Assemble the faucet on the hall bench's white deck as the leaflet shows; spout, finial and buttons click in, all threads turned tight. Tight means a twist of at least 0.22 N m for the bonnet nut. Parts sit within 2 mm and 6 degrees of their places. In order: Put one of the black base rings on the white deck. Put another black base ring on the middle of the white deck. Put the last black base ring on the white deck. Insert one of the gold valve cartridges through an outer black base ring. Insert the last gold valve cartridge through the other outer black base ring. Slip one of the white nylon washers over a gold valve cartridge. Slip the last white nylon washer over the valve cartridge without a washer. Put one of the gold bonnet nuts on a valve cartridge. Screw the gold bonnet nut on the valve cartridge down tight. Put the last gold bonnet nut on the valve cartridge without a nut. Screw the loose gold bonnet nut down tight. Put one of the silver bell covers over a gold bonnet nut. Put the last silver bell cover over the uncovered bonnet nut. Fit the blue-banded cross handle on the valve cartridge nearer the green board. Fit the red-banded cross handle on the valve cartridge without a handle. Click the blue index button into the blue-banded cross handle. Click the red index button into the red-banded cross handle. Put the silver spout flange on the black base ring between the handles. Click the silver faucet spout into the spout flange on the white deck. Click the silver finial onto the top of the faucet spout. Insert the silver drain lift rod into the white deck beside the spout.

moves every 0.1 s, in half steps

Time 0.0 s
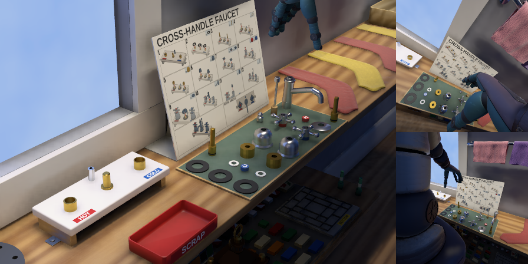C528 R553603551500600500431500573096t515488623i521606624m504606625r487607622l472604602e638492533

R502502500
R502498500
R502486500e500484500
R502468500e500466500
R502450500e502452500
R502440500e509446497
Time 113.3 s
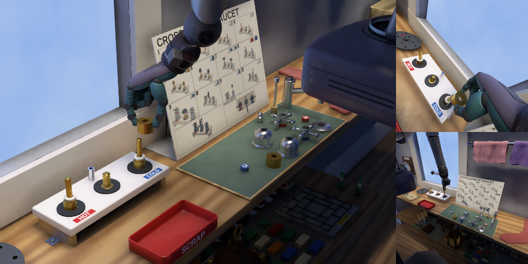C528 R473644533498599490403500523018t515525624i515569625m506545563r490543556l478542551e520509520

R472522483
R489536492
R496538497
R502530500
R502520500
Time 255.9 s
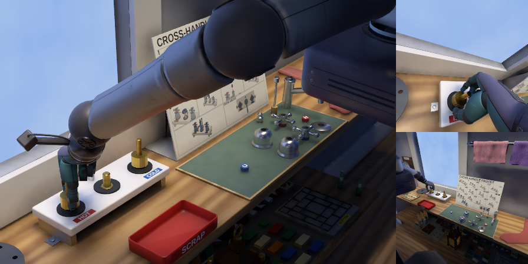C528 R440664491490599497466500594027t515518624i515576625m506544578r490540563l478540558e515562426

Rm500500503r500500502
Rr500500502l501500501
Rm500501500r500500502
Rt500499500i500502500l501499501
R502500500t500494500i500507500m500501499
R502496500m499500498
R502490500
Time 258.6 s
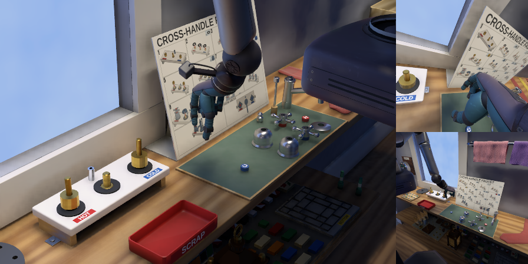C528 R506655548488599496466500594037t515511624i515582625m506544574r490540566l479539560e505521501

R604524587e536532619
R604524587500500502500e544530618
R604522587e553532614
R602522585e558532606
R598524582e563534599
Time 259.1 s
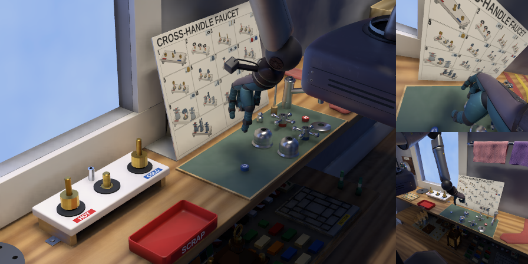C528 R528660567488599495465500594037t515511624i515582625m506544574r490540566l479539560e515528527

R589526575e560536584
R577530563e556538571
R557532547500498502500e539534551
R540532531
R522528518
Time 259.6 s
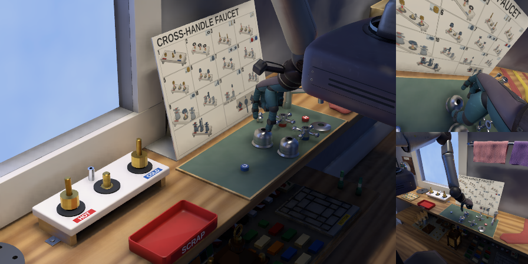C528 R542666579487599495465500594037t515511624i515582625m506544574r490540566l479539560e527537542

R511520508
R504512503
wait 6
R500502498
hold
hold
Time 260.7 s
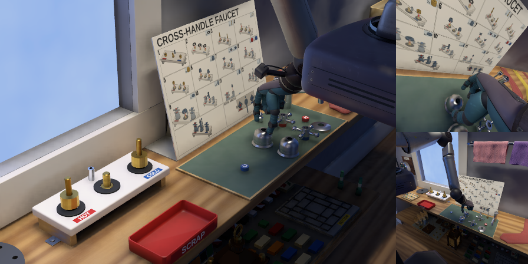C528 R543668580487599495465500594037t515511624i515582625m506544574r490540566l479539560e527539543

hold
R502508498
R502518498
R502530498
R502540498
R502538498
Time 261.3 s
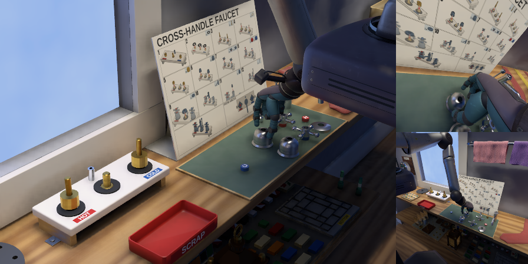C528 R543672579487599495465500594037t515511624i515582625m506544574r490540566l479539560e528543544

R502532498
R500520500
R500514500
hold
hold
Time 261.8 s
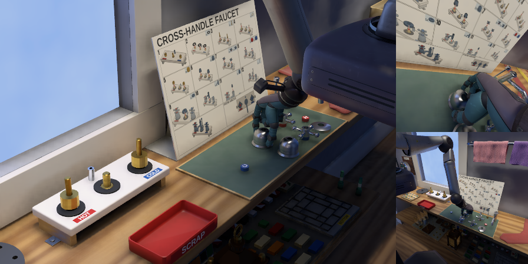C528 R543677579487599495465500594037t515511624i515582625m506544574r490540566l479539560e528548545

hold
Rt500505500i500495500
hold
Rt500505500i500495500
Rt500504500i500495500
Rt500499500i500495500
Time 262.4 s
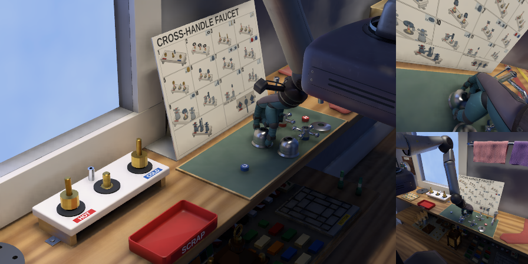C528 R543677579487599495465500594029t515516624i515576626m506544574r490540566l479539560e528548545

Ri500498500
Rt500505500i500495499m500500499l500500499
Rt501511499i501490498m500500497r500500497l500500498
Rt501515498i501486497l501500497
R502498498m500500497r500500497
R500492498t501515498i502486498m500500497r500500497l501501497
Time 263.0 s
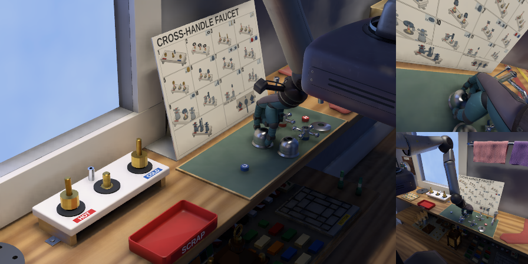C528 R543677579487599495465500594027t515517624i515574625m506544571r490540563l479539557e528548545

R495478495m500500497
R484464487500498500500m500500497r500500497l500500498
R460452471500492500500i501485497m500500497r500500497l500500498e472448469
R436448456500488500500e455442448
R414448442500484500500m500500497r500501497l500501498
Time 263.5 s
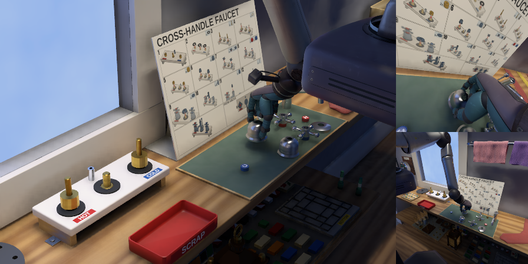C528 R537669575487599495461500592026t515517624i515574626m506544567r490540559l479540554e524539540

R403452434500482500500
R396454429500480500500
R394456427500480500500m500501498r500501499l500501499
R394458427500482500500e462444417
R394458429500482500500e467446414
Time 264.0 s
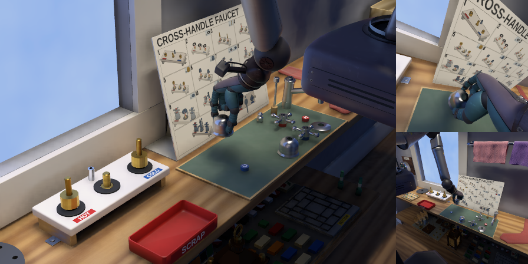C528 R514659560488599493449500586027t515517624i515574625m506544563r490541557l478541552e513526523

R394458427498480500500r500501499l500501499e473446415
R394456429500480500500e482446418
R394456429500480502500e488448423
R394458429500482502500
R396460429500482502500
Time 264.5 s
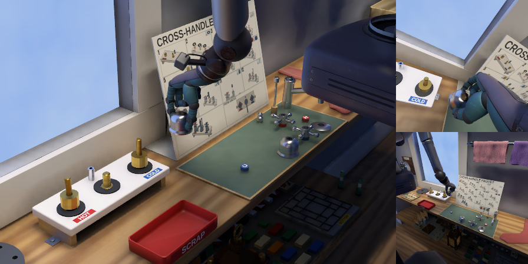C528 R490649545489599491436500577027t515517624i515574625m506545563r490542556l478542551e509515505

R401466434500482500500
R414478442500482500500
R431494453500484500500
R455518467500488500500
R475538482
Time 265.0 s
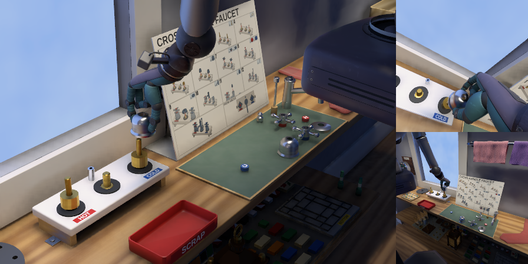C528 R472645533491599490428500569027t515517624i515574625m506545563r490542556l478542551e508512495

R489546490
R496544497
R500532500
R502520500
R502510500
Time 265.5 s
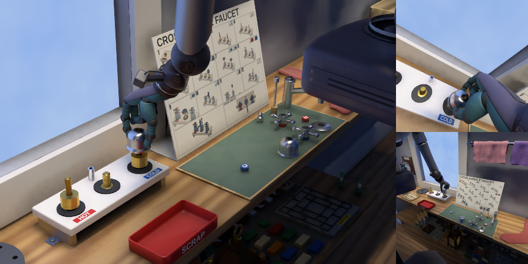C528 R470654532491599490427500568027t515517624i515574625m506545563r490542556l478542551e504520495

hold
hold
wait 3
R502502498t500515498r499501500
R504504499
R504506499
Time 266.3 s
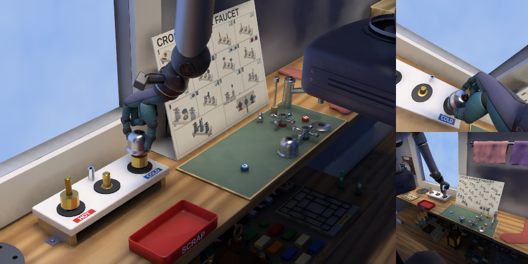C528 R470655531491599490427500568027t514517625i515574625m506545563r490543556l478542551e504520495

R504506499
R502508498
R502512498e494514489
R502514500e493516491
R502514500e495516495
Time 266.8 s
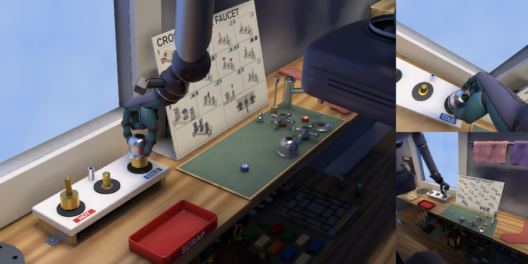C528 R470657531491599490427500568027t514517625i515574625m506545563r490543556l478542551e503523494

R502514500e496512499
R502514500e496512499
R502514500e496514499
R502514500e496514499
R502514500e497512504
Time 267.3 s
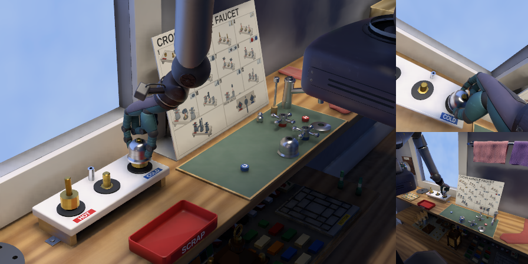C528 R470660531491599490427500568027t514517625i515574625m506545563r490543556l478542551e502526494

R502514498
R502514500
R502514500
R502514500
R502514500
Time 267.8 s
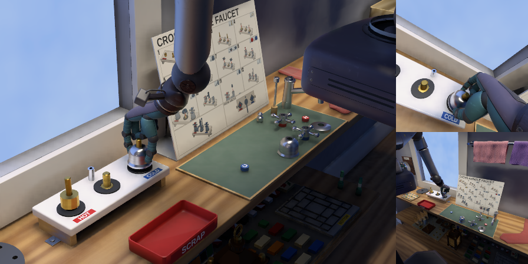C528 R470663531491599490427500568027t514517625i515574625m506545563r490543556l478542551e501529494

R502514500
R502512500
R502508500
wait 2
Rt502514497i502486497
R502502498t501507499i501493499
Rt500499500i500501500
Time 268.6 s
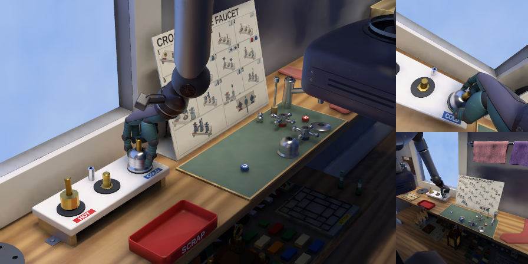C528 R470665531491599490427500568027t514517624i515574626m506545563r490543556l478542551e501531495

Rt500498500i500503500
Rt500496500i500504500
Rt500493500i500508500m500499503r500499502l500499502
Rt501495500i500506500m500499507r500497504l500499503
Rt501498500m500498507r500498506l501498506
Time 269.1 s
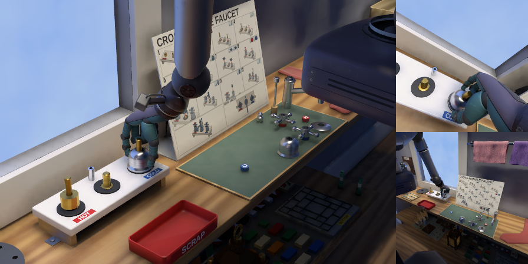C528 R470665531491599490427500568038t515510624i515582626m506543568r490541559l478541553e501531495

Rm500498505r500499504l501499503
R502500500m500499505
R502496500m500500504r500500502l500500502
R502490500m500501504
R502482500m500502504r500500502
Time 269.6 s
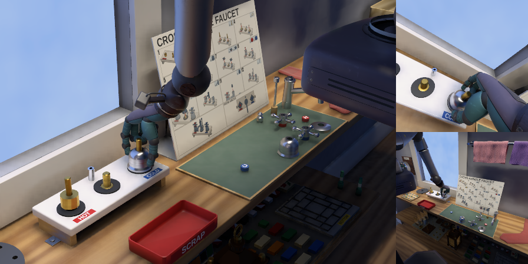C528 R470664531491599490427500568037t515511624i515583626m506543575r490540563l478540557e501530495

R504468501m500502503r500500502l500500502
R508454503m500501500r500500502
R523450510m500500498l501500501
R546456519l501499501
R572472530500502500500
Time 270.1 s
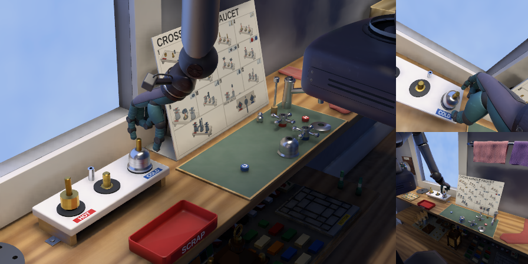C528 R475654533491599490427500568037t515511624i515583626m506544575r490540566l479539559e504521496

R595486539e519484548
R610500546e517502559
R618510549e518516568
R620518549500502500500
R620520549
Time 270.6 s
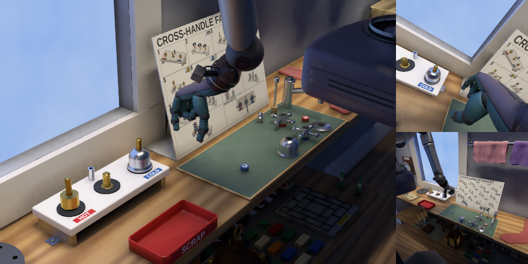C528 R499655544490599491428500569037t515511624i515583626m506544575r490540566l479539560e508521509

R620522549
R620522549500502500500e530542582
R619522551e532542580
R618522549e538546579
R618522549500502500500e546548580
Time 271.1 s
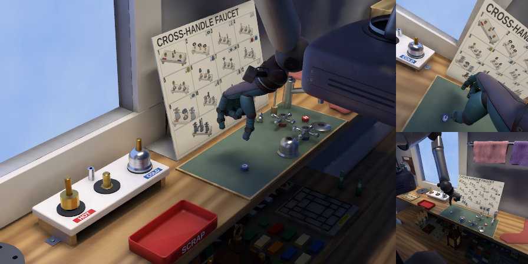C528 R526660554490599491428500570037t515511624i515583626m506544575r490540566l479539560e515530527

R620522549e552548579
R616520549e555550573
R612520546498502500500e556546568
R599520542
R586520534500502500500
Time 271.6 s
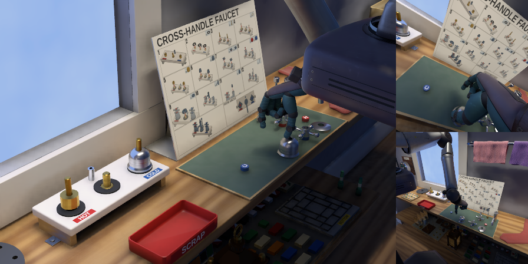C528 R548663564490599490429500571037t515511624i515583626m506544575r490540566l479539560e527541543

R565522526
R546522517500502500500
R529520511
R515514506
R506510503
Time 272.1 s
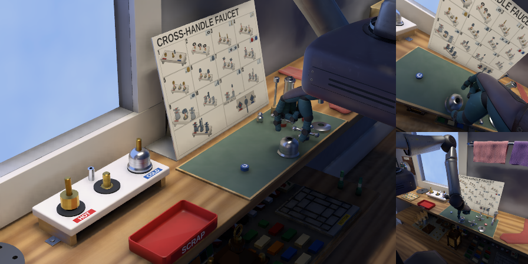C528 R558668568490599490430500571037t515511624i515583626m506544575r490540566l479539560e534547549

hold
hold
hold
R500508498
R500518498
R500530498
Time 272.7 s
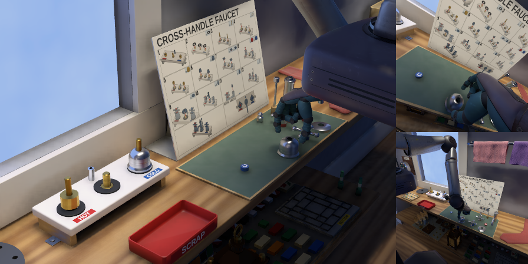C528 R558669568490599490430500571037t515511624i515583626m506544575r490540566l479539560e534548549

R500540500
R500538500e502534500
R500532500
R500520498
R500514498
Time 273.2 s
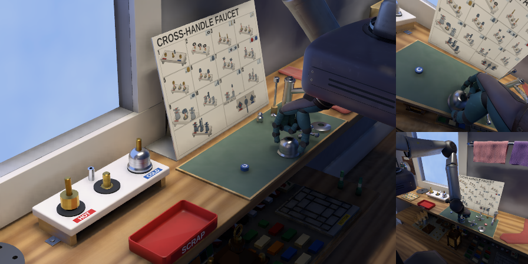C528 R558676568490599490430500571037t515511624i515583626m506544575r490540566l479539560e535555550

hold
hold
hold
Rt500505500i500495500
hold
Ri500495500
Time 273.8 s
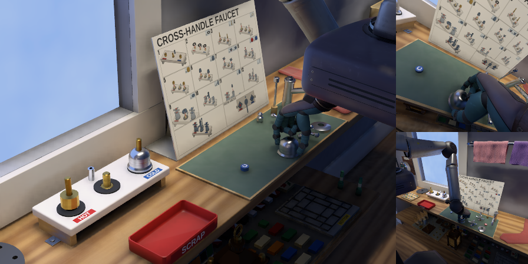C528 R558677568490599490430500571034t515513624i515580626m506544575r490540566l479539560e535555550

Rt500504500i500495500
Rt500504500i500495500
Ri500495500
Rt500501500i500497500
Rt500507499i501492499m500500498r500500499l500500499
Rt500513498i501487498m500500497r500500497l501500497
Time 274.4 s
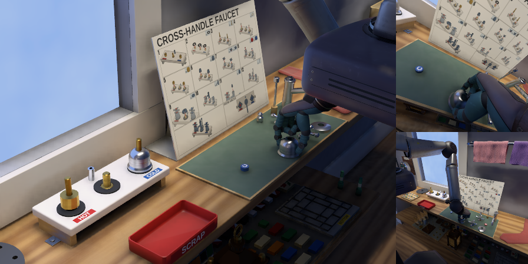C528 R558677568490599490430500571027t515517625i515574626m506544574r490540566l479539560e535555550

Rt501515497i502486497m500500497
Rt501516497i501484496m500500497r500500497l501501497
R502498500m500500497r500500497l501500497
R500494500m500500497
R495482495i502485497m500500497r500500497l500500498
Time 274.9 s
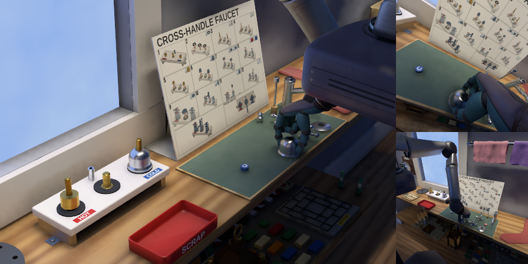C528 R558677568490599490430500571026t515518624i514573625m507544569r490540561l479539555e535555550

R485470490
R464460474500496500500m500500497r500501497l500500498
R440458458500492500500
R418462445500490500500m500500497r500501498l500501498e438450446
R405468436500490500500
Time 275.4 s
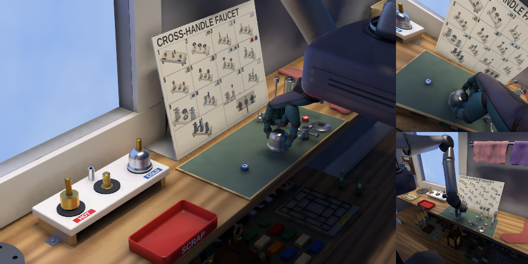C528 R548669562490599490428500569026t515518624i515573625m507544565r490541557l479540552e528546544

R397472431500490500500
R394474429500490500500m500501498r500501499l500501499
R394476429500490500500
R394476429500490502500e450452419
R396476429500490502500r499502499l500501500
